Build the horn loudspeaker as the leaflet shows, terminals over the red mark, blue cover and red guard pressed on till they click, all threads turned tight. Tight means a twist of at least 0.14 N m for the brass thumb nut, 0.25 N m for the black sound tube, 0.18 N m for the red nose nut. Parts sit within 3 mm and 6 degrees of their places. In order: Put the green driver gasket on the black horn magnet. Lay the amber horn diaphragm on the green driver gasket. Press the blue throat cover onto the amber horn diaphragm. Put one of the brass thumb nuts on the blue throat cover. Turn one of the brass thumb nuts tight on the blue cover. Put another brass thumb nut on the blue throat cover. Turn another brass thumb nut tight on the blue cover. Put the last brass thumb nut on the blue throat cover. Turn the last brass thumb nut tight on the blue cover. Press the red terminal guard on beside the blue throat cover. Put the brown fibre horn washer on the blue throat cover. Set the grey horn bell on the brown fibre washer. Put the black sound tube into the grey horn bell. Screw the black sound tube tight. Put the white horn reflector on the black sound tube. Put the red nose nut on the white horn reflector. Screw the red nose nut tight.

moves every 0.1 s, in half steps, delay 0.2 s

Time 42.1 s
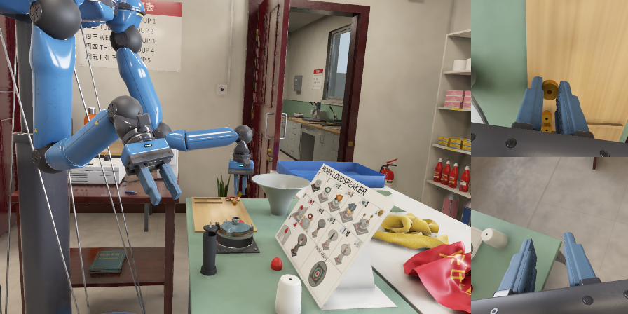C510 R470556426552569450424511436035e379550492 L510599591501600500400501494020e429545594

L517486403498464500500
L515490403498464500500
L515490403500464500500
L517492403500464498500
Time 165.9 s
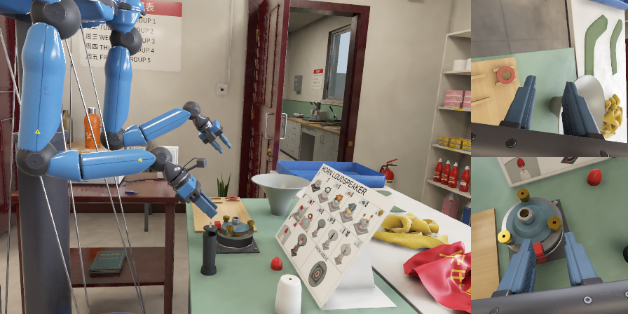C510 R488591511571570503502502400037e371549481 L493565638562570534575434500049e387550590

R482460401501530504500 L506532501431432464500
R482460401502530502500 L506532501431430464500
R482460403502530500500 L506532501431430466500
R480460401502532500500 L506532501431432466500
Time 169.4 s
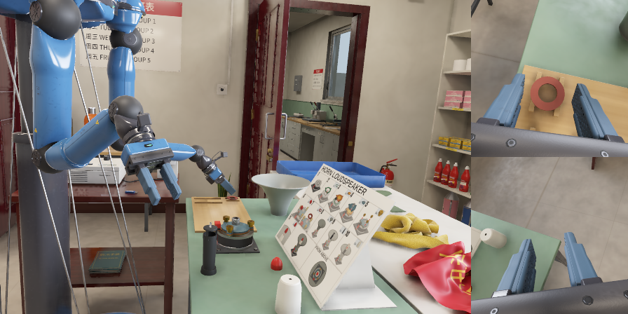C510 R470556426551570449423510436037e378550492 L502610639569571515521500402060e394551592

L516532503
L511526504
L506516501
hold
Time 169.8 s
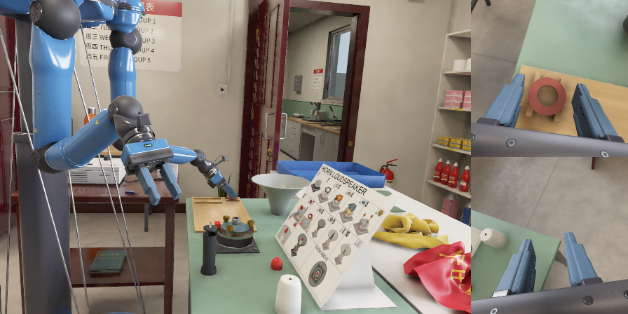C510 R470556426551570449423510436037e378550492 L504615640570570515520500402060e397551593

hold
L498498500500500500478
hold
hold
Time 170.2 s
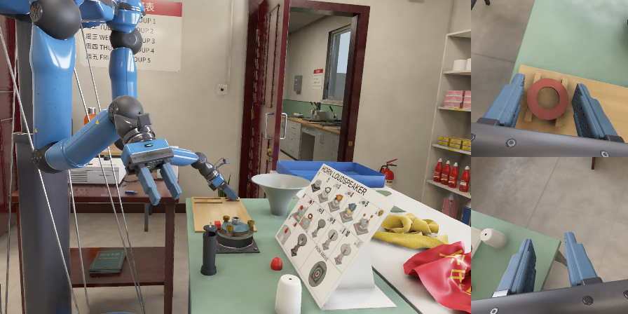C510 R470556426551570449423510436037e378550492 L505617640570570515520500402060e398551594

hold
hold
hold
hold
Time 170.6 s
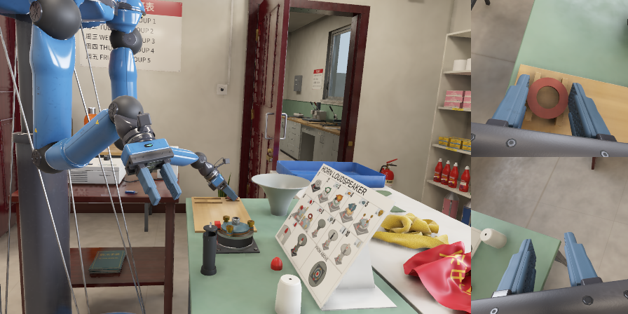C510 R470556426551570449423510436037e378550492 L505617640570570515520500402049e398551594

hold
L500478500
L501458494
L503458464500508502500
L503468429499520506500
L504476407501526506500
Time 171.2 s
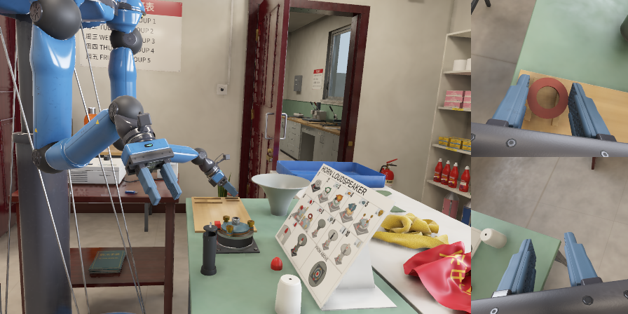C510 R470556426551570449423510436037e378550492 L505611638570570514520500402049e396551593

L505482397501528506500
L506486393499530506500
L507486391497532504500
L505488391497532504500
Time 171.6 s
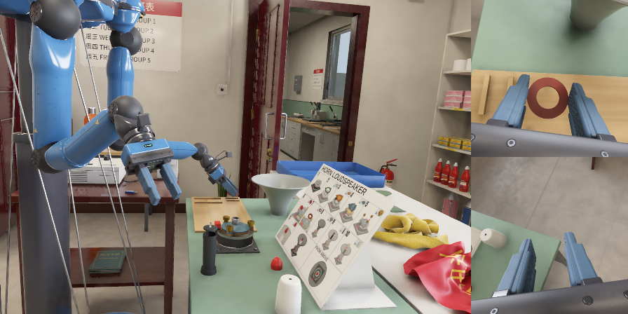C510 R470556426551570449423510437037e378550492 L506606618568574502501502400049e391550592

L505486391499530504500
L505484391500530502500
L505484391498530502500
L505484391496532501500
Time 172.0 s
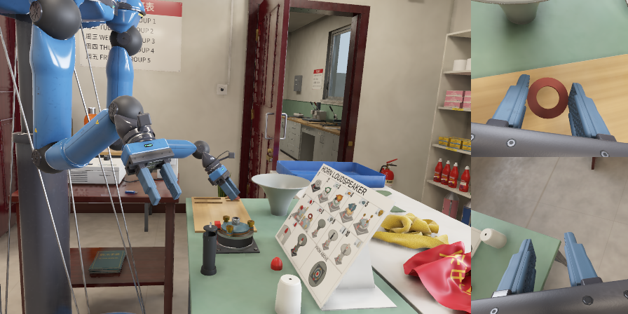C510 R470556426551569449423510437037e378550492 L506603594564575487478501402049e390550593

L504484393496532499500
L507484391498532498500
L505484391496530499500
L505484391496530499500
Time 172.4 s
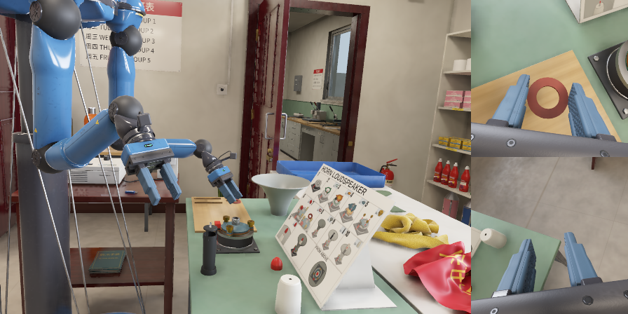C510 R470556426551570449423510437037e378550492 L507600571559575472456500410049e392550595

L505484391496532497500
L504484393497530495500
L504482393495530495500
L504482397495530495500
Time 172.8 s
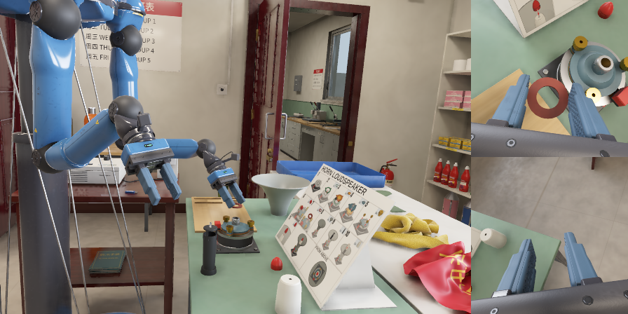C510 R470556426551570449423510437037e378550492 L507596547552574458437500422049e399551594

L504488407495526495500
L503506440496516497500
L501522472498508498500
L500520492
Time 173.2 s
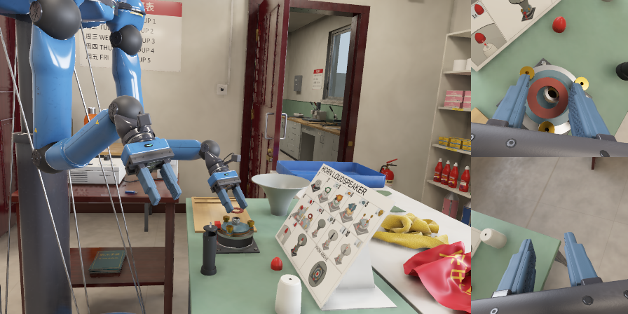C510 R470556426551570449423510437037e378550492 L508594526546571446423500436049e407550590

L500508500498500500500
hold
hold
hold
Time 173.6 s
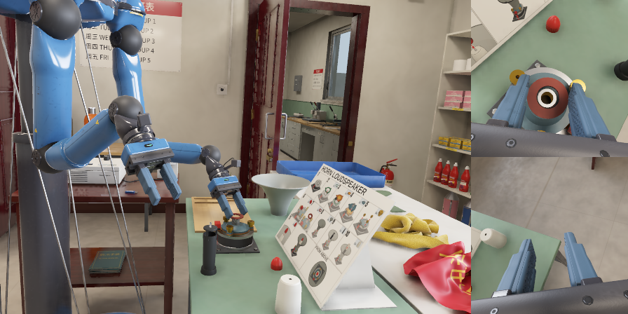C510 R470556426551570449423510436037e378550492 L508597524545570444422500437049e409550589

L500506498502500498500
L500512498
L500514500
L500514500
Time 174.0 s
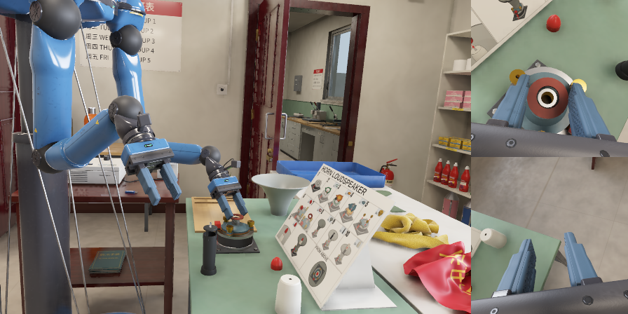C510 R470556426551570449423510437037e378550492 L508599524545570445422501437049e409550589

L500518500502500500500
L500520500
hold
L500504500
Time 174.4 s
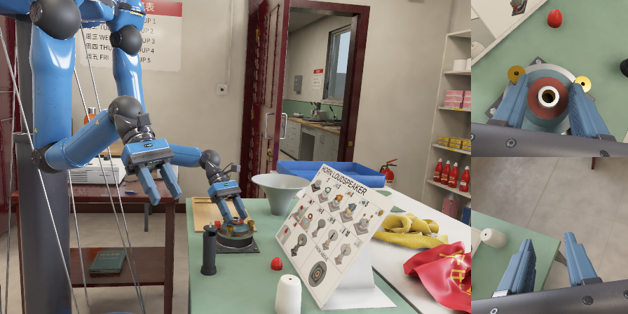C510 R470556426551570449423510436037e378550492 L508602524545571446422502437049e409550589

L500502502
hold
L500502502500500500510
L502502502500500500507
hold
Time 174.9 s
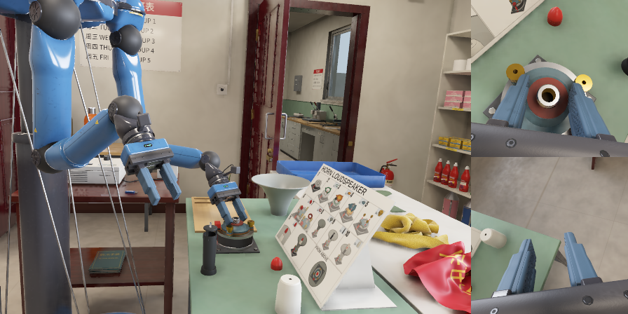C510 R470556426551569449423510437037e378550492 L508603524545570445422502437049e409550589

hold
L500496500
L495478505
L489462516502500498470
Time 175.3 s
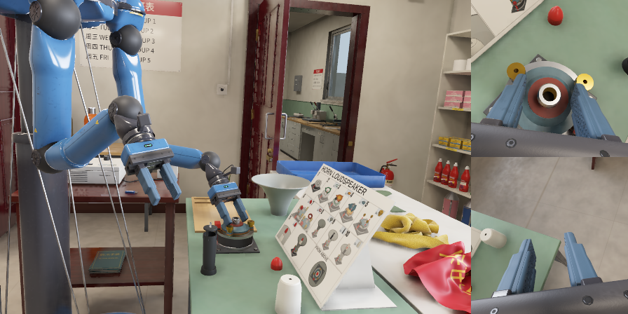C510 R470556426551570449423510436037e378550492 L508603524545570445422501437056e409550589

L492462541508502489500
L500472563516504481500
L506482576523504478500
L508486583525504476500
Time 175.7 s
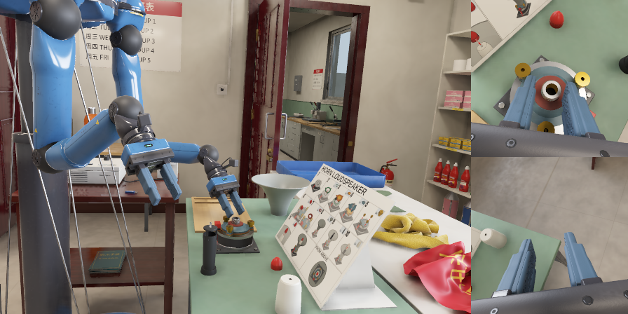C510 R470556426551570449423510436037e378550492 L507597529547570447422506438027e405550591

L510488585527504475500
L510488585529504475500
L510488583529504477500
L510488585529502477500
